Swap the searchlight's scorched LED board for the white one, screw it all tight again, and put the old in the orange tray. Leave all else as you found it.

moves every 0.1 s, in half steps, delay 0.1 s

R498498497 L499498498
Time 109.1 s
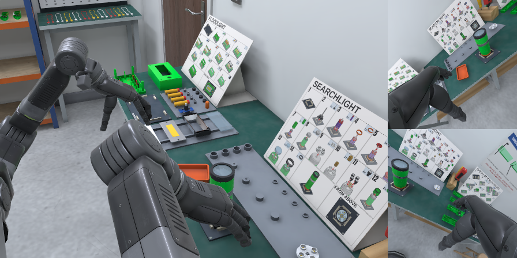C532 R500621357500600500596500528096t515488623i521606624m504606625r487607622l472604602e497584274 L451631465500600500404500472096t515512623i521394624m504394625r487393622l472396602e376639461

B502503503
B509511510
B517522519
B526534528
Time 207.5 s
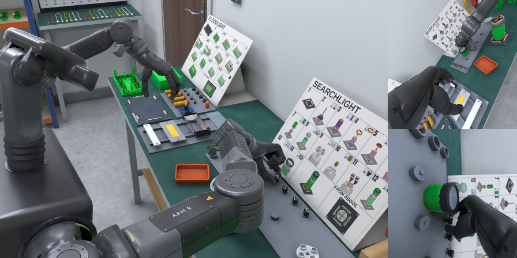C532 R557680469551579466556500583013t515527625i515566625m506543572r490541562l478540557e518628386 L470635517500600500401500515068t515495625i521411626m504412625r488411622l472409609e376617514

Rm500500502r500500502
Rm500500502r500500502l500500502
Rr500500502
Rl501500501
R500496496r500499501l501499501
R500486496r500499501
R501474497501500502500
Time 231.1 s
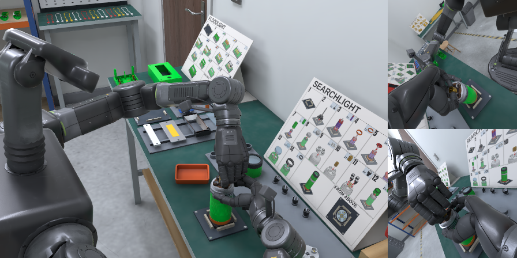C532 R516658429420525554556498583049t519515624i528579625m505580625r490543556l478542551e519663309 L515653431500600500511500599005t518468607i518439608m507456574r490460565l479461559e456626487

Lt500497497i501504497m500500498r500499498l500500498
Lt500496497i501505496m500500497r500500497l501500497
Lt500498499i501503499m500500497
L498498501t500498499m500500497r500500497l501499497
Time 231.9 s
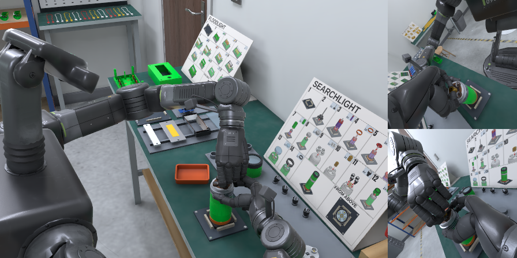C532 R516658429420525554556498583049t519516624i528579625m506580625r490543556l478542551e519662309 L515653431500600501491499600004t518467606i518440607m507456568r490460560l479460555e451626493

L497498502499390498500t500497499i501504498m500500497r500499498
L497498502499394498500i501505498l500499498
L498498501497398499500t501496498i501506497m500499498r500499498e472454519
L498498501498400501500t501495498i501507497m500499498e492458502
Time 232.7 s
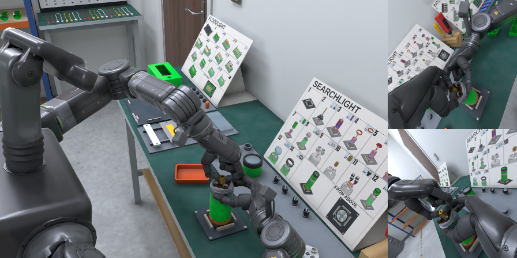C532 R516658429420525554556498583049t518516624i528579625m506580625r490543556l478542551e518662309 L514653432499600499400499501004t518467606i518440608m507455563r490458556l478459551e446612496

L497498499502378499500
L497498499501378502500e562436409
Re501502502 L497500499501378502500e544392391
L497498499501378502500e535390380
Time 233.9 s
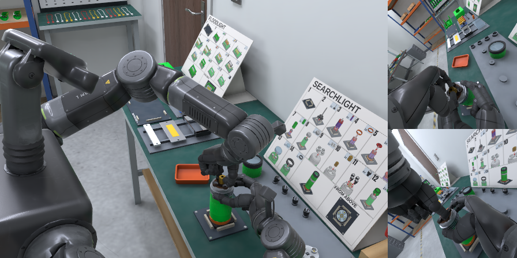C532 R516658429420525554556498583049t518516624i528579625m506580625r490543556l478542551e519663310 L514653431500600501560500420004t517467606i518441608m507455563r490457556l478459551e466592453

Lt500502500i500498500
L497496502498514501500t501502500i500498500
L498498504498558501500t501503500i500497500e493502530
L499498503498602501500t500504500i499497500e488510557
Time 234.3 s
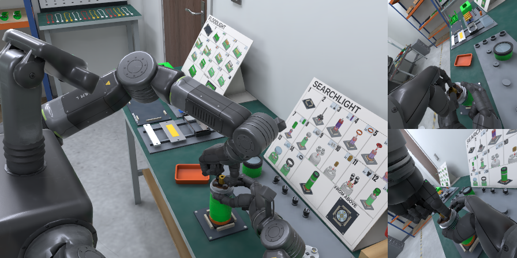C532 R516658429420525554556498583049t519516624i528579625m506580625r490543556l478542551e519663310 L514652431500600501559501419007t517469607i518439608m507455563r490457556l478459551e466592455

L498498501497624499500t500503499
L498498501499628498500i500498500m500500501e460476569
L499498503500628500500t500499500m500501505r500501504l501502503
L499500503501626502500m500500506l501502505
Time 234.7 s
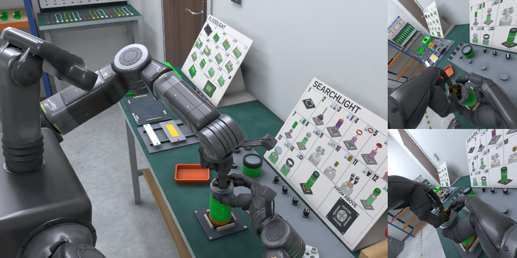C532 R516658429420525554556498583049t519516624i528579625m506580625r490543556l478542551e519663310 L514652432500600499478500402012t517473606i518436608m507455564r490457556l478459551e459590469

L500498500500626500500m500500506r500502507l500501504
L500500500499624498500m500500506l500500502
L498500501499624498500r500499503l500500502
L499500503500620500500m500501503r500500502e439544584
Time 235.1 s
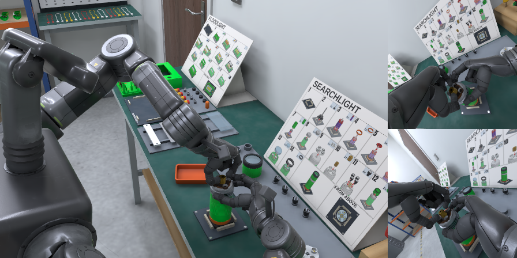C532 R516658429420525554556498583049t518516624i528579625m506580625r490543556l478542551e518662310 L514653431500600500411500454011t517472606i518435608m507456572r490460563l478460556e447595488

L501498502500610500500r500500502
L502500499498600501500m500500501l500500502
L500500500498594501500
L501500502498592501500r500500501
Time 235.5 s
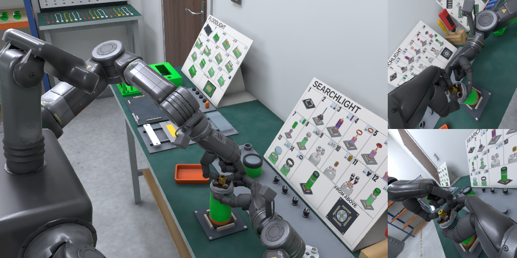C532 R516658429420525554556498583049t518516624i528579625m506580625r490543556l478542551e519663309 L514653431500600501402499520011t517471606i518435608m507457574r490459565l478461557e440601497

L501500502498592501500l501500501
L502500499498596501500e532598495
L501500497498604501500e552614473
L499502498498612501500t500495500i500505500
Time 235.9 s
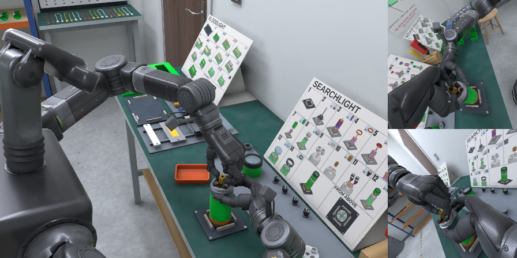C532 R516658429420525554556498583049t518516624i528579625m506580625r490543556l478542551e518663309 L515652431500600501441499581011t517471606i518435608m507456574r490459566l479461559e445621498

L497500499500618500500
L496500498500606500500i500505500
L498500497500564500500i500501500
Lt500502499i500502498
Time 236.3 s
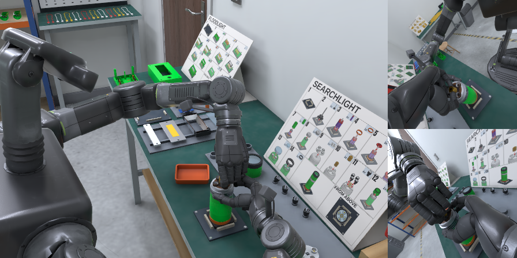C532 R516658429420525554556498583049t518515624i528579625m506580625r490543556l478542551e518662309 L515653431500600500505500600005t517468607i518439608m507456574r490459566l479461559e454626489

Lt500498498i501505497m500500498r500500498l500500499
Lt501495496i502507496m500500497r500500497l500500497
L498498501t501493497i501507497m500500497l501500497
Lt501493497i501507497m500500497r500500497
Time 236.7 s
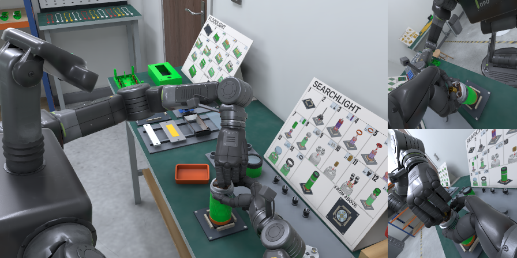C532 R516658429420525554556498583049t518516624i528579625m506580625r490543556l478542551e518662309 L515653431500600500515500599004t518468605i519441607m507456572r490459564l478461557e456626487

L498498504500482500500m500500497r500500497l501499498
L500498504500440500500t500493497i501508497m500500497l500500498
L499498505500402500500m500500497r500500497l500500498e443490560
L498498504500390500500m500500497l500500498
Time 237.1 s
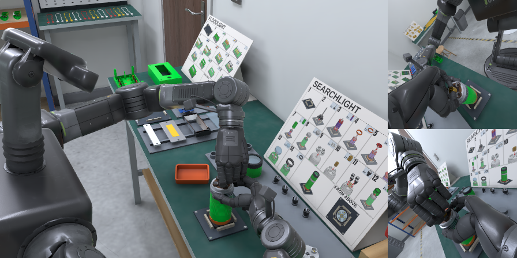C532 R516659429420525554556498583049t519516624i528580625m506580625r490543556l478542551e518662309 L515653431500600500498500600004t518467606i518441608m507456569r490460561l479460555e453626490

L497498502500390500500
L498498501500394500500m500500497r500499497l500499498
L497498502499396498500
L497498502499398498500
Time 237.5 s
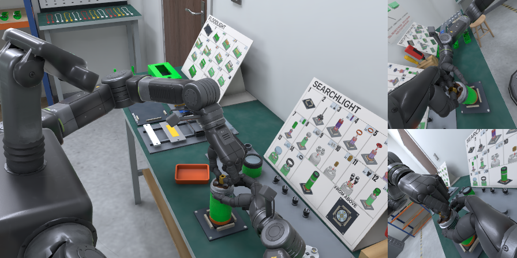C532 R516659429420525554556498583049t519516624i528580625m506580625r490543556l478542551e519662309 L515653431499600500424499565003t517467606i518441608m507456565r490459558l478460552e442619500

L497498502500398500500m500499498r500499499l500499499
L497500502500396500500
L497500502500388500500
L497498502500382500500r500499499
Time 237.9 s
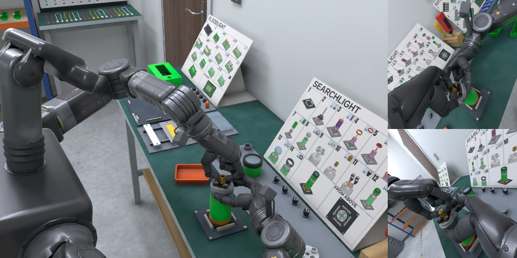C532 R516659429420525554556498583049t519516624i528580625m506580625r490543556l478542551e519662310 L514653432500600500400500499004t517467606i518441608m507455563r490458557l478458551e446611495

L497498499500380500500e567462422
L497498499500378500500e559432408
Re499500498 L496500498501378502500e543394390
L496500500501378502500e530390381
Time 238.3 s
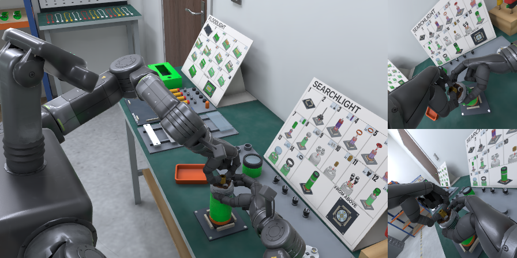C532 R516659429420525554556498583049t519516624i528580625m506580625r490543556l478542551e519662310 L514653432500600499426499433004t517467606i518441608m507455562r490457556l478458551e455604484

L497498499500378500500
Rt501548481 L498498501500380500500
L498498501500380500500e539528437
L498498501500388500500e524506439
